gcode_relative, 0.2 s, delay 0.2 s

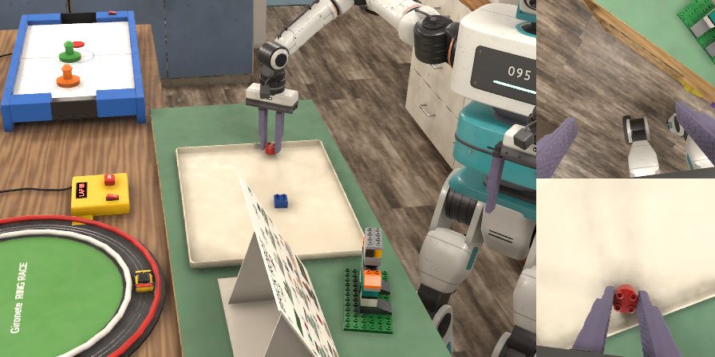R 167 -616 32, 0 0 -100, 26 -96 0, 30. L 414 151 253, 0 0 -100, 0 -100 0, 128. Base. Camera 1664 483 1042, -69 -51 -51, -60 80 2

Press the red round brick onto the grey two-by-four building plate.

T1 G91 G1 X21.5 Y31.8 Z20.4 A-0.1 B-0.2 C1.4 S0.0
